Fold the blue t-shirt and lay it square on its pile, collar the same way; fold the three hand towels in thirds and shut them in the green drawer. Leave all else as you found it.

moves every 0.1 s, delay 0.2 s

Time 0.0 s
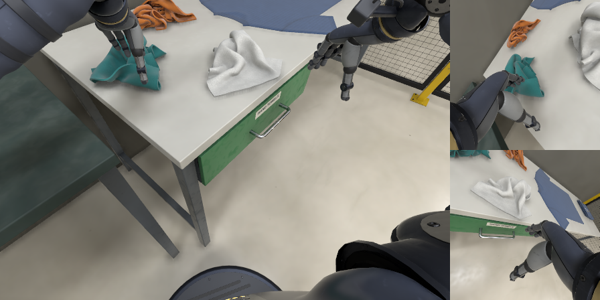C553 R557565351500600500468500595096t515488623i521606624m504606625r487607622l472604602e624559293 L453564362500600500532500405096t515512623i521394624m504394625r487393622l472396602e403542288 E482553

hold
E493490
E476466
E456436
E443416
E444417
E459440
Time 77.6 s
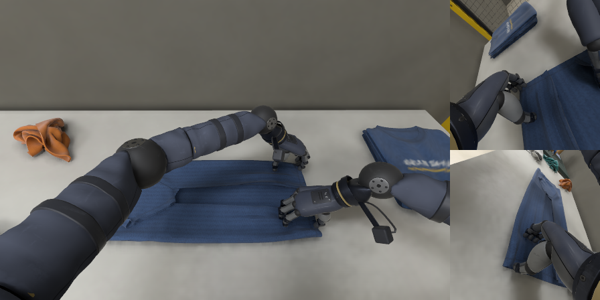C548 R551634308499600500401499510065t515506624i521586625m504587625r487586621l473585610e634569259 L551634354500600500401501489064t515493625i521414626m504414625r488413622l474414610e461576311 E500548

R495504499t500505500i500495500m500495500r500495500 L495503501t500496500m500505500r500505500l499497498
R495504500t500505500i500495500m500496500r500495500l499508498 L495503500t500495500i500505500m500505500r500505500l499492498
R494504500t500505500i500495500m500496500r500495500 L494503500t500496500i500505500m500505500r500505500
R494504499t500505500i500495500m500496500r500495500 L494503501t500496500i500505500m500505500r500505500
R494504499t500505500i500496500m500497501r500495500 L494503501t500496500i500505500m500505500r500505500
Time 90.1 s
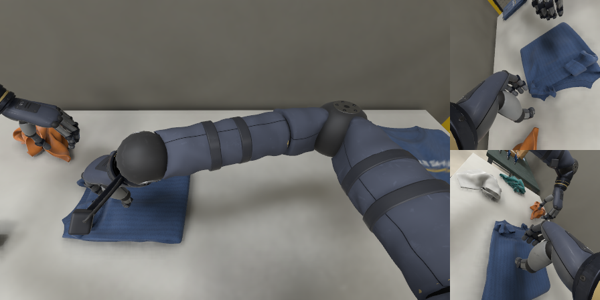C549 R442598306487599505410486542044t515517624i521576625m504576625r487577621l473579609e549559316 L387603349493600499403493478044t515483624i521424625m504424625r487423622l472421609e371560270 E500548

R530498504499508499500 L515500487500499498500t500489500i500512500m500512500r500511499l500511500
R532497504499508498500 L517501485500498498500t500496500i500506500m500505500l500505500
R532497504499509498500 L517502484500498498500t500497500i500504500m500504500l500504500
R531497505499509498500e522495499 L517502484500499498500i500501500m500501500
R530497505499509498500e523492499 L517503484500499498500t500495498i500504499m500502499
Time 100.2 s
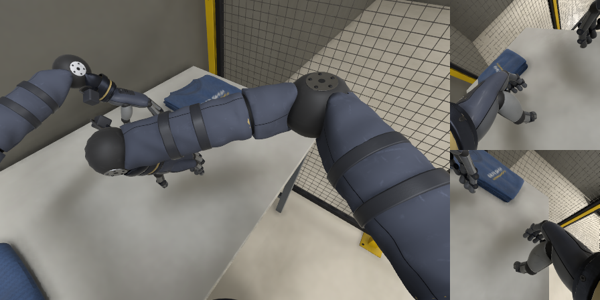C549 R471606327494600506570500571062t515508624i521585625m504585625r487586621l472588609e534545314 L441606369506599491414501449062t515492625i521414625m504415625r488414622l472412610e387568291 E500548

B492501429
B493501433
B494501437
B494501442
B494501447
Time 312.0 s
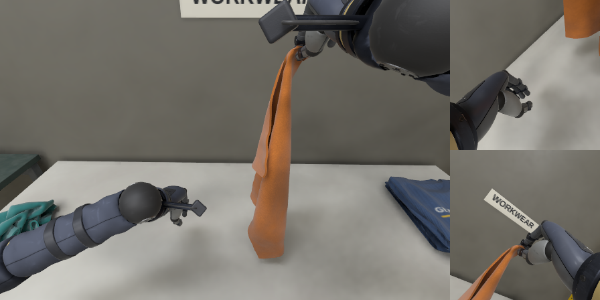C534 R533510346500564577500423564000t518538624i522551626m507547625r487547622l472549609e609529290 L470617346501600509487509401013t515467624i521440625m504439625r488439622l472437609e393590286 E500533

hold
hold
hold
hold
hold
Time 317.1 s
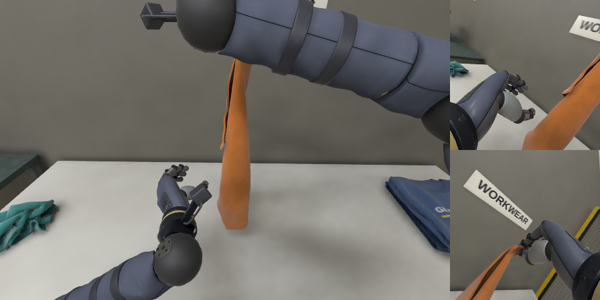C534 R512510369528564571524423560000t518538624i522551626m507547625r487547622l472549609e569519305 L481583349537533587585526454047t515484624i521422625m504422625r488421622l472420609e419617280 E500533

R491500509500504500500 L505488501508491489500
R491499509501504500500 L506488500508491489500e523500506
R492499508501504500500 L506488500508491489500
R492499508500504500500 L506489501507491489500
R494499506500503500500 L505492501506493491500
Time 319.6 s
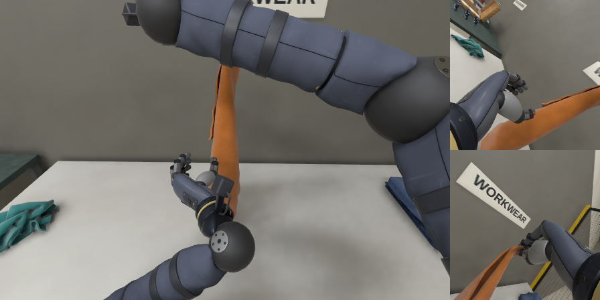C534 R505509377537564567531424556000t518538624i522551626m507547625r487547622l472549609e553519305 L486571351516500599599500484047t515484624i521422625m504422625r488421622l472420609e441619284 E500533

hold
hold
hold
hold
hold
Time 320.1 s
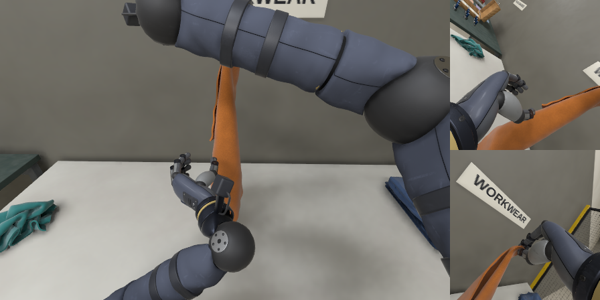C534 R505509377537564567531424556000t518538624i522551626m507547625r487547622l472549609e553519305 L486571351516500599599500484047t515484624i521422625m504422625r488421622l472420609e441619284 E500533

hold
hold
hold
hold
hold
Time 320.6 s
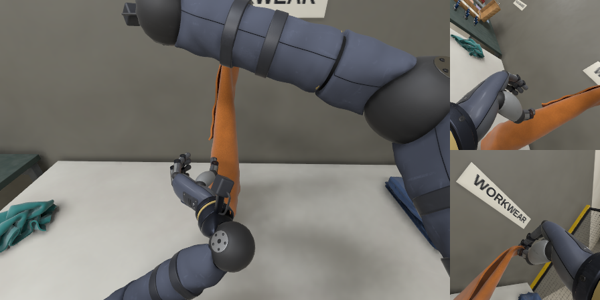C534 R505509377537564567531424556000t518538624i522551626m507547625r487547622l472549609e553519305 L486571351516500599599500484047t515484624i521422625m504422625r488421622l472420609e441619284 E500533

hold
hold
hold
hold
hold
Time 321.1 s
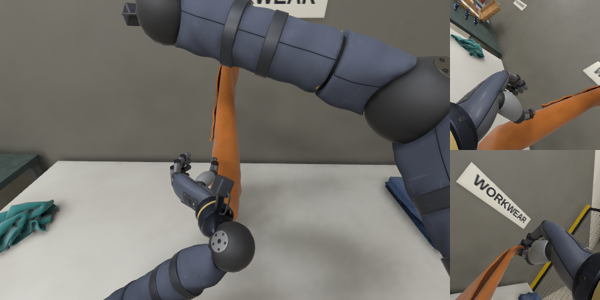C534 R505509377537564567531424556000t518538624i522551626m507547625r487547622l472549609e553519305 L486571351516500599599500484047t515484624i521422625m504422625r488421622l472420609e441619284 E500533

L500500500
L500501504
L500501509
L499500513
L499500516
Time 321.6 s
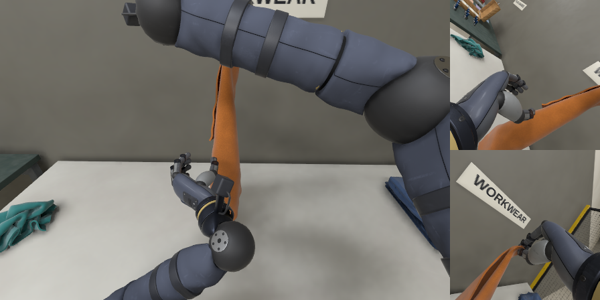C534 R505509377537564567531424556000t518538624i522551626m507547625r487547622l472549609e553519306 L486572351516500599599500484047t515484624i521422625m504422625r488421622l472420609e441619284 E500533

L500501517e500494507
L500501517500499500500e500494507
L500500517e501494506
L500500517
L500499518
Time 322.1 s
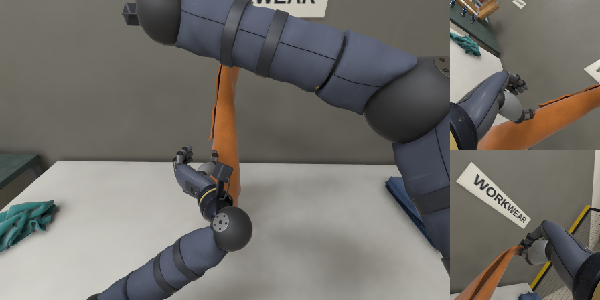C534 R505509377537564567531424556000t518538624i522551626m507547625r487547622l472549609e553519305 L485572360516500599599500484047t515484624i521422625m504422625r488421622l472420609e441617286 E500533

L500499518
L501499517
L501498517
L501495516
L500494514e501492508
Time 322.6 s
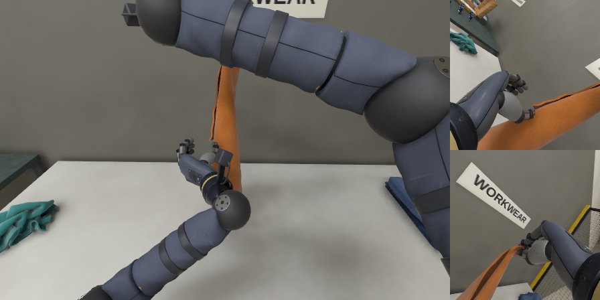C534 R505509377537564567531424556000t518538624i522551626m507547625r487547622l472549609e553519305 L485572370515500599599500485047t515484624i521422625m504422625r488421622l472420609e443614289 E500533

L500494510
L500493506
L500496503
hold
hold
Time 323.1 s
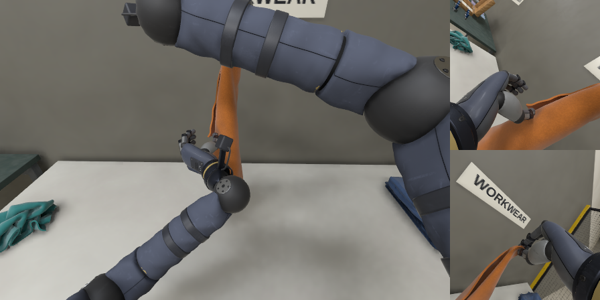C534 R505509377537564567531424557000t518538624i522551626m507547625r487547622l472549609e553519305 L486569377515500599599500485047t515484624i521422625m504422625r488421622l472420609e444611293 E500533

hold
hold
hold
hold
hold
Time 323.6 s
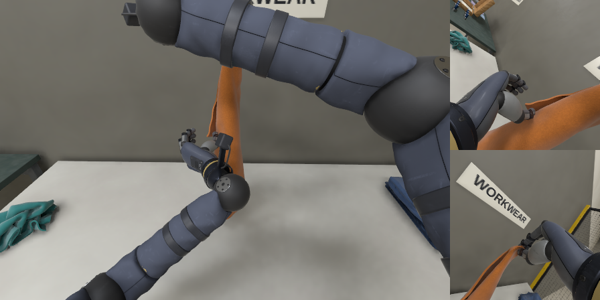C534 R505509377537564567531424556000t518538624i522551626m507547625r487547622l472549609e553519305 L485569377515500599599500485047t515484624i521422625m504422625r488421622l472420609e444611293 E500533

hold
hold
hold
hold
hold
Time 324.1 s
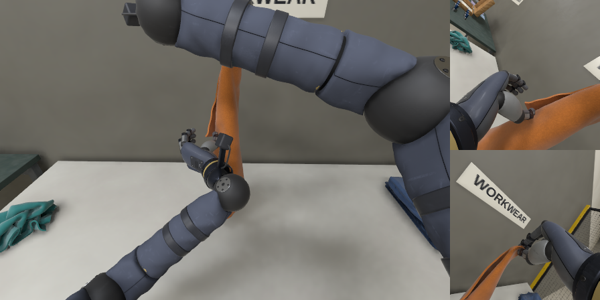C534 R505509377537564567531424556000t518538624i522551626m507547625r487547622l472549609e553519305 L485569377515500599599500485047t515484624i521422625m504422625r488421622l472420609e444611293 E500533

hold
hold
hold
hold
hold
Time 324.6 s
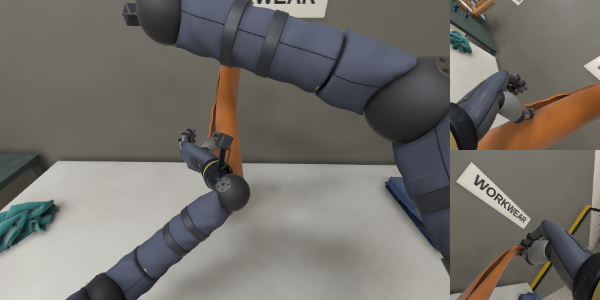C534 R505509377537564567531424556000t518538624i522551626m507547625r487547622l472549609e553519305 L485569377515500599599500485047t515484624i521422625m504422625r488421622l472420609e444611293 E500533

hold
hold
hold
hold
hold
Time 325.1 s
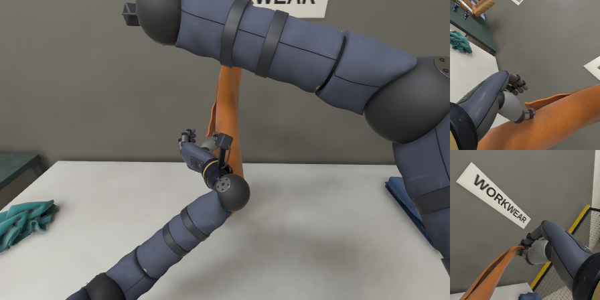C534 R505509377537564567531424556000t518538624i522551626m507547625r487547622l472549609e553519305 L485569377515500599599500485047t515484624i521422625m504422625r488421622l472420609e444611293 E500533

hold
hold
hold
hold
hold
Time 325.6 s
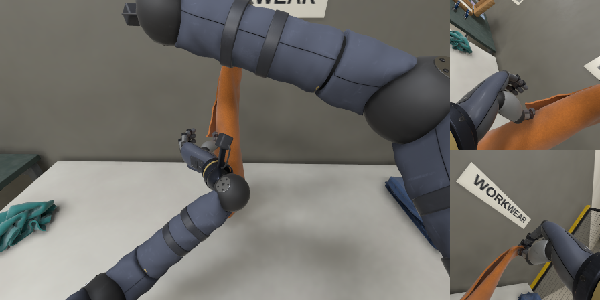C534 R505509377537564567531424556000t518538624i522551626m507547625r487547622l472549609e553519305 L485569377515500599599500485047t515484624i521422625m504422625r488421622l472420609e444611293 E500533

hold
hold
hold
hold
L500499500
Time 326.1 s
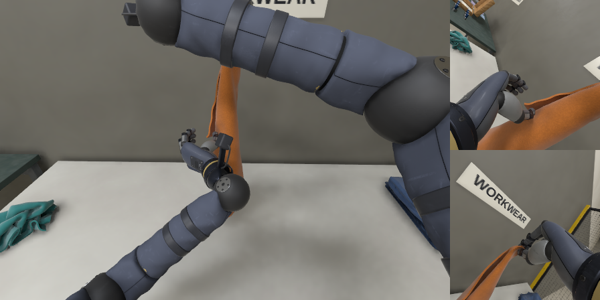C534 R505509377537564567531424556000t518538624i522551626m507547625r487547622l472549609e553519305 L485569377515500599599500485047t515484624i521422625m504422625r488421622l472420609e444611293 E500533

L500498502
L499497504
L499496507
L499495508500501500500
L499496507
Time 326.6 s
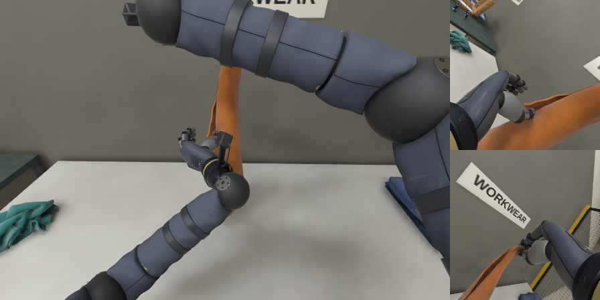C534 R505509377537564567531424556000t518538624i522551626m507547625r487547622l472549609e553519306 L485568379515500599599500485047t515484624i521422625m504422625r488421622l472420609e445610294 E500533

L499497505
hold
hold
hold
hold
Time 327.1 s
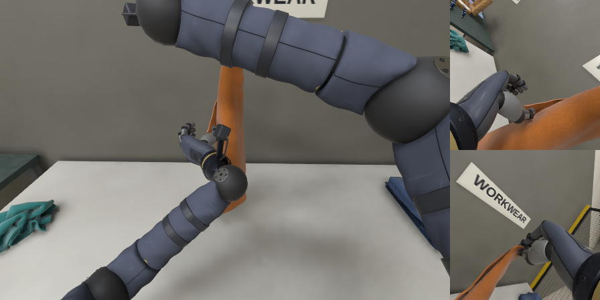C534 R505509377537564567531424556000t518538624i522551626m507547625r487547622l472549609e553519305 L485566381516500599599500484047t515484624i521422625m504422625r488421622l472420609e445608295 E500533

hold
hold
hold
hold
hold
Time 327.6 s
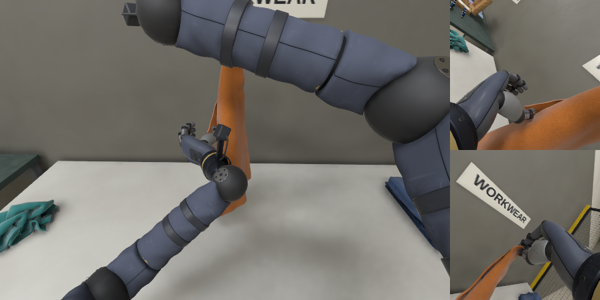C534 R505509377537564567531424556000t518538624i522551626m507547625r487547622l472549609e553519305 L485566381516500599599500484047t515484624i521422625m504422625r488421622l472420609e445608295 E500533

hold
L501500500t500494500i500505500m500505500r500505500l501505500
L503500501
L505499502i500505500m500505500r500505500l500505500
L505499502t500496500i500505500m500505500r500506500l500505500
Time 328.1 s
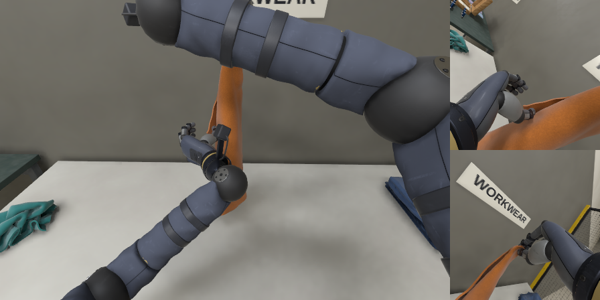C534 R505509377537564567531424556000t518538624i522551626m507547625r487547622l472549609e553519305 L485566381516500599599500484045t515483624i521423626m504423625r488422622l472421609e445608295 E500533

L504499501t500497500i500505500m500505500r500506500l500505500
L503499500t500497500i500505500m500505500r500506500l500505500
Lt500497500i500505500m500505500r500506500l500505500
L500500500t500497500i500505500m500505500r500506500l500505500
Lt500496500i500506500m500505500r500506500l500505500
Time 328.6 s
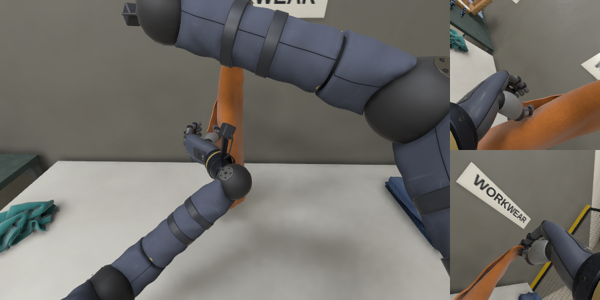C534 R505509377537564567531424556000t518538624i522551626m507547625r487547622l472549609e553519305 L487566382516500599599500484029t515476624i521432626m504432625r488433622l472430609e447608295 E500533

Lt500496500i500506500m500505500r500506500l500505500
Lt500496500i500506500m500505500r500506500l500505500
Lt500496500i500506500m500505500r500506499l500505500
Lt500496500i500506500m500505500r500506499l500505500
Lt499496500i500506500m500505500r500506500l500505500
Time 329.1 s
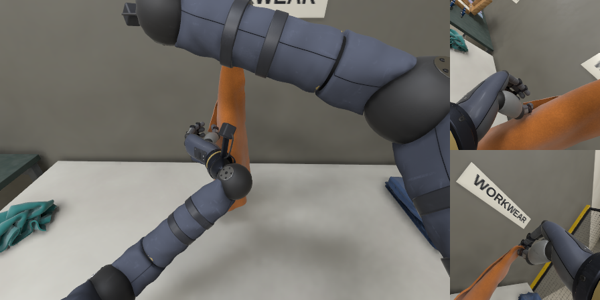C534 R505509377537564567531424556000t518538624i522551626m507547625r487547622l472549609e553519305 L487566382516500599599500484016t515471624i521440626m504439625r488441622l472437609e447608295 E500533

Lt499495500i500506500m500506500l500505500
Lt500495500i500507499m500506500r500505500l500505500
Lt500495500i500506498m500506499r500505500l500505500
Lt500495500m500506499l500506500
Lt500495500m500504500
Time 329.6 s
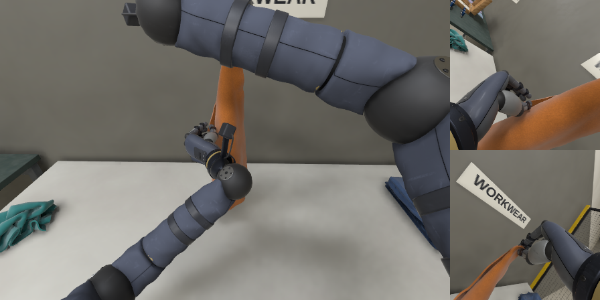C534 R505509377537564567531424556000t518538624i522551626m507547625r487547622l472549609e553519305 L487566382516500599599500484001t515465624i521449626m504448626r488449622l472445609e447608295 E500533

Lt500494500
Lt500493500
Lt500493499
Lt500492499
Lt502485495i499506498m500504498
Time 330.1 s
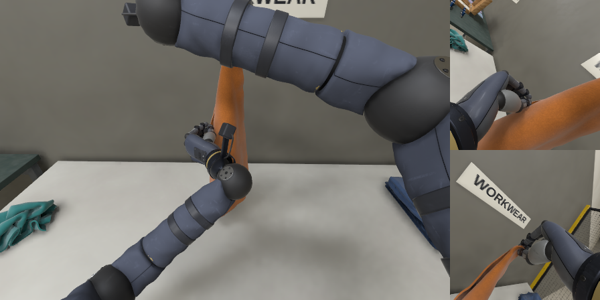C534 R505509377537564567531424556000t518538624i522551626m507547625r487547622l472549609e553519305 L487566382516500599599500484000t515461625i522450625m504453626r488453622l472451609e447608295 E500533

Lt504472486i498514494m501508495
Lt506458477i497523489m502512493
hold
Lt506464480
Lt506467480i496525488
